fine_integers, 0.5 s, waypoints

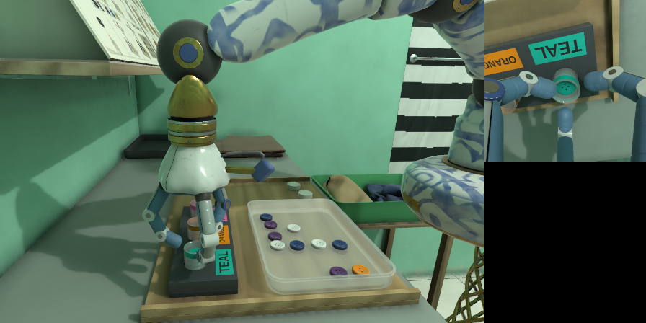R 631 226 860, 0 0 -100, 59 81 0, 35, tips 0 -19 133, 26 15 137, -25 14 136. Base. Camera 570 592 1092, 0 -96 -28, -100 0 2
63066,22550,85984,-9754,-29860,68,3550,0,-1853,13255,2619,1481,13701,-2482,1428,13622,0,0,0

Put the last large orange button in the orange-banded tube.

56007,21691,86998,-8364,-30639,542,2640,0,-2032,13258,1872,1096,13260,-1730,989,13195,3,-1,-1
